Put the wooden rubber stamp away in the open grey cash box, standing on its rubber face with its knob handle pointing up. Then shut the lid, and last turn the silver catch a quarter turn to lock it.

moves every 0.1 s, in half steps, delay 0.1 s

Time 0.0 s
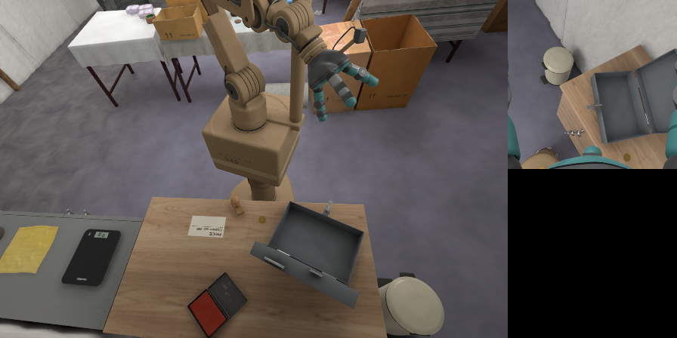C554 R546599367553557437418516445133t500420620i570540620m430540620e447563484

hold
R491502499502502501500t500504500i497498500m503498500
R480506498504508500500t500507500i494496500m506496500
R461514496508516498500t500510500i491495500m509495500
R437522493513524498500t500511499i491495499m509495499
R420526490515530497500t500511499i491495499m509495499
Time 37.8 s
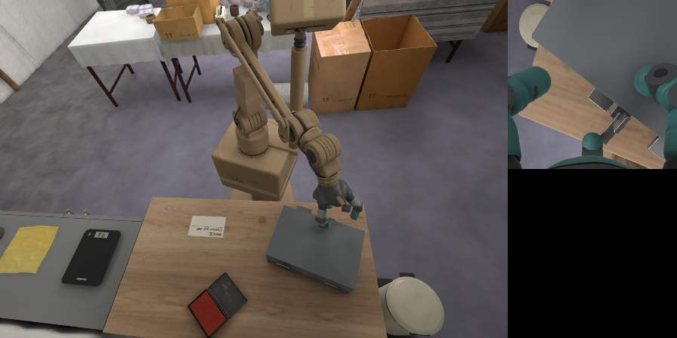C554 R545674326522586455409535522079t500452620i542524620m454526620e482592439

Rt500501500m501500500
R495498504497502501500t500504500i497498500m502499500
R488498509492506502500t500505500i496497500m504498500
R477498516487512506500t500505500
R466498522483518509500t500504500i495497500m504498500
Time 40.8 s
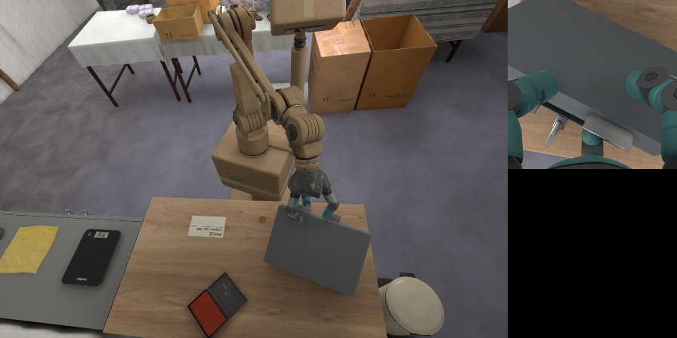C554 R522651319504577436411532533062t500459619i536521619m464521619e476592452

hold
R501506505502500501500
R504514509
R509526517503500499500
R509538524
R511546525
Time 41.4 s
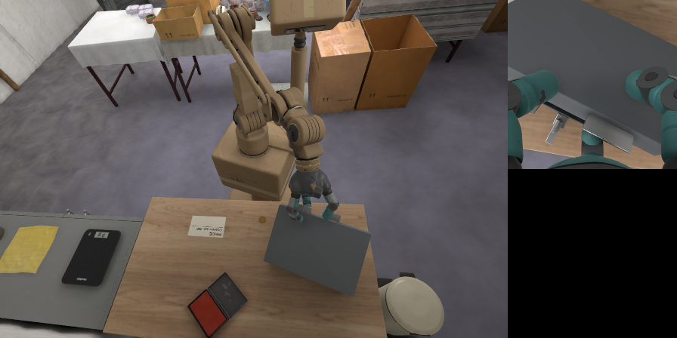C554 R523654321504577437411532533062t500459619i536521619m464521619e476592452

R510550522m501499500
R508550518
R507550516
R505546512
R504540509m502499500
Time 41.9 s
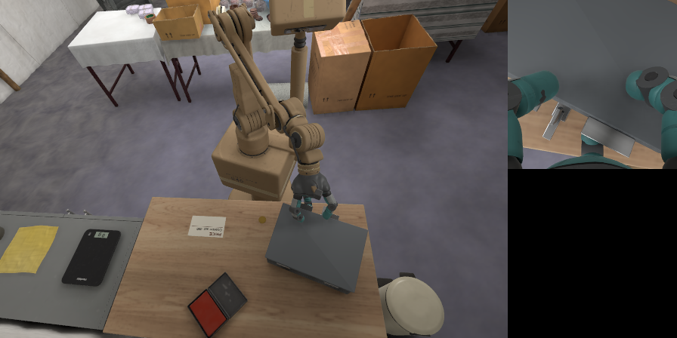C554 R526667327504577437411532533062t500459619i536521619m464521619e476592451

R501528505
R501518503
R501510503m502499500
R502506501
R500506500
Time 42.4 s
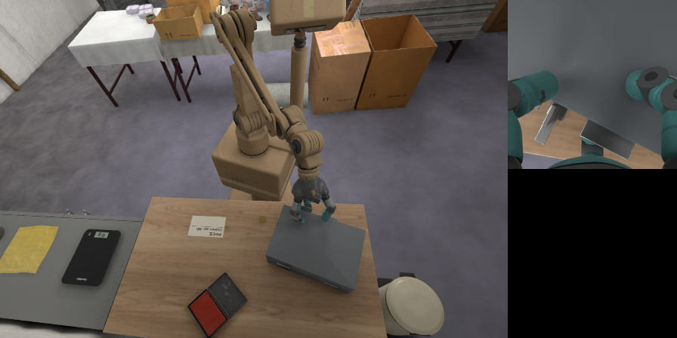C554 R526675328504577437411532533062t500459619i536521619m464521620e477592449

R500506500
R500504500
R499504502
R499504502
R500504500
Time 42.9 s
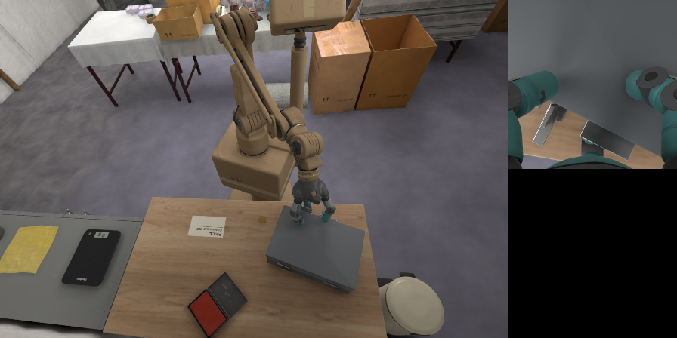C554 R527676328504578437411532533062t500459619i536521619m464521620e478591448

R500504500m502499499
R501504503m501500499
R504500509m499500500
R510496515
R521496519
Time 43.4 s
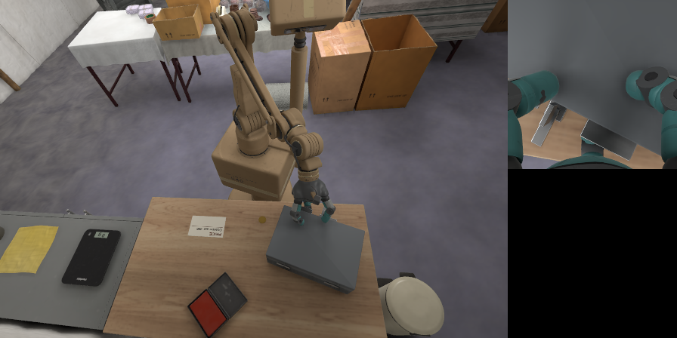C554 R527677329504578437411532533061t500459619i536521619m466520619e478591448

R530496520
R531496514
R525496505
hold
R504498500
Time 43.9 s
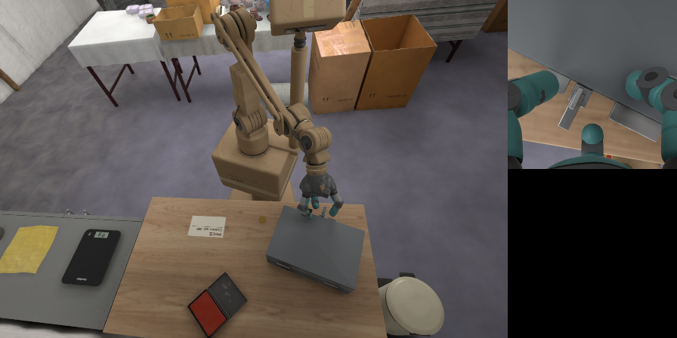C554 R534676332504578437411532533062t500459619i536521619m465520620e478591448

hold
hold
R504500498
R511498497
R521498496500498500500
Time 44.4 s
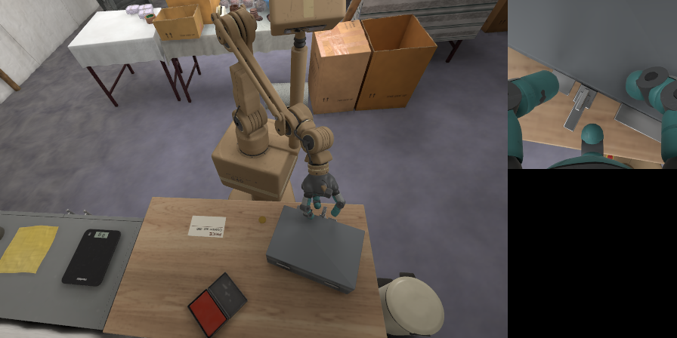C554 R535676332504578437411532533062t500459619i536521619m465520620e478591447

R525500496
R526500495500498500500
R528500491
R526498487
R522498483
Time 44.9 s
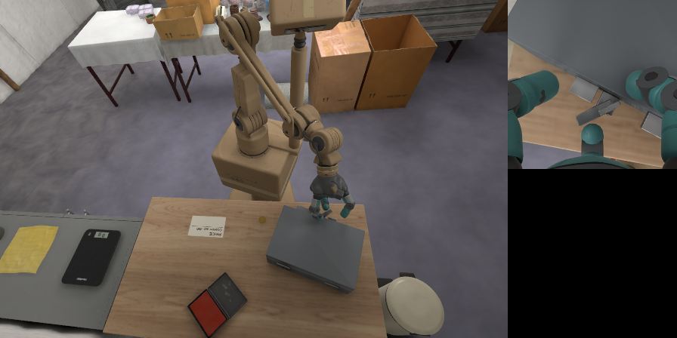C554 R542676330505578437411532532062t500459619i536521619m465520620e481592442

R518500478
R511500477
R507500481
R501498487
R500498493
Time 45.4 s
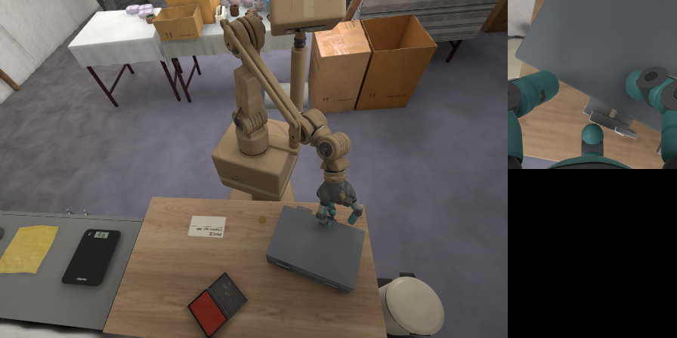C554 R545676325505578437411532532062t500459619i536521619m464521620e484592438

R499500495
hold
hold
hold
R502496508t500496500i503502500m497502499
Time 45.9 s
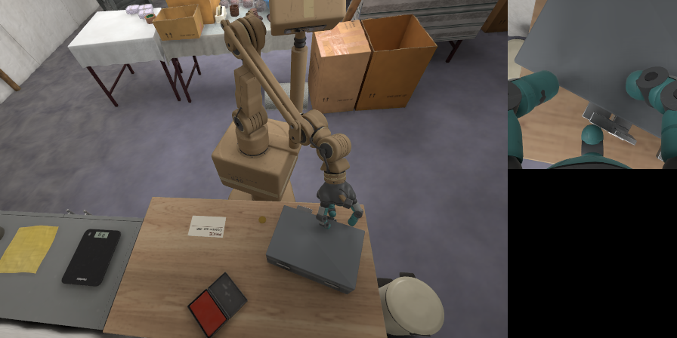C554 R545676324505578437411532532063t500459619i536521619m464521620e485592438

R503490518500502500500t500494500i505503500m494503499
R497472526502502501500t500494500i505503500
R487454527504502500500
R480444523507500500500m499501500
R478446517506500501500
